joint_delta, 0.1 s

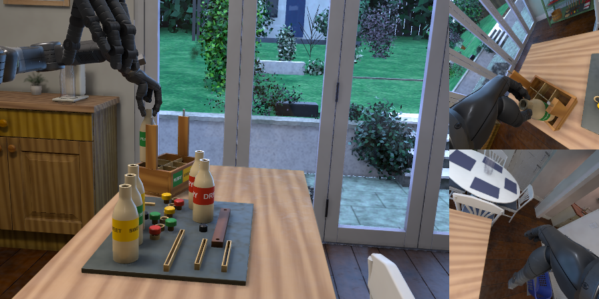R joints 114 38 -81 70 -109 94 -132, 595 -286 461, 0 0 -100, 94 -34 0, 96, tips 15 -12 123, 21 106 124, 4 106 125, -13 107 122, -28 104 102. L joints 78 96 -68 118 60 -88 76, 360 532 258, 0 0 -100, -58 -82 0, 17, tips 15 -28 124, 24 -59 125, 5 -60 125, -11 -43 56, -22 -42 51. Torso joints 324. Base. Camera 898 -899 494, -19 96 -23, 98 21 4

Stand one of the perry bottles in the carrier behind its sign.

Rt500500500 L500498500500499499502485t501478493i498510497m500510496r500500500l501500501 B500500500
